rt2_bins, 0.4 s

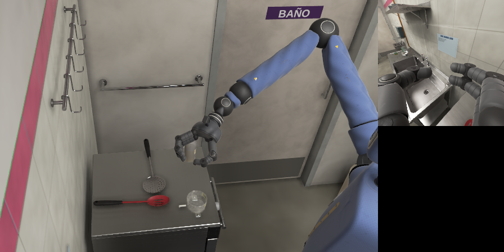R 636 213 405, -8 95 -29, 99 6 -9, 36, tips 0 -30 159, 15 28 160, -15 28 160. Camera 118 1038 1473, 39 -62 -68, -81 -58 6

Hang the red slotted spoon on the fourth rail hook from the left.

0 179 146 61 106 114 80 195 128 128 128 128 128 128 128 128 128
